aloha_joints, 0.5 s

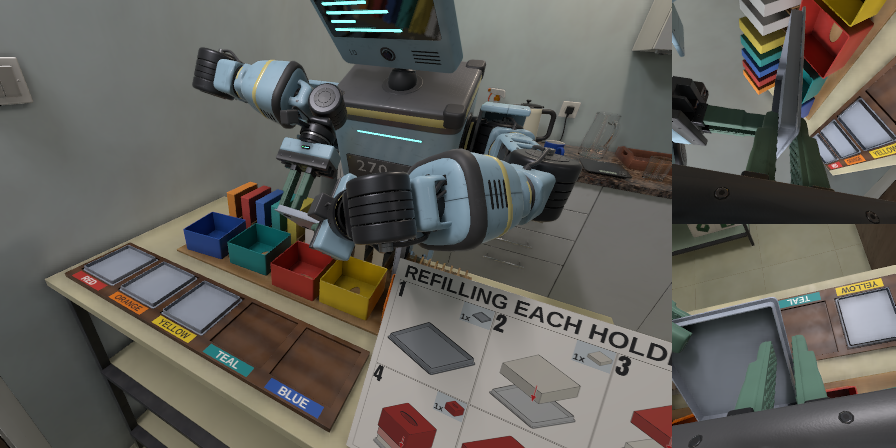R joints 138 27 -98 123 -113 85 97, 498 -66 1074, 66 1 -75, 1 -100 0, 16. L joints 118 17 -88 54 149 -94 149, 537 24 1078, -54 -65 -53, 70 -1 -71, 12. Torso joints 418. Base. Camera 948 252 1339, -78 -38 -49, -47 88 5
[2.064, 0.294, -1.536, 0.939, 2.595, -1.648, 2.593, 0.11, 2.406, 0.464, -1.704, 2.140, -1.976, 1.489, 1.701, 0.14, 0.418, 0.000, 0.000, 0.000]

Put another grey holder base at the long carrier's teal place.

[2.064, 0.294, -1.536, 0.939, 2.596, -1.648, 2.593, 0.08, 2.386, 0.460, -1.716, 2.115, -1.997, 1.472, 1.686, 0.14, 0.418, 0.000, 0.000, 0.000]
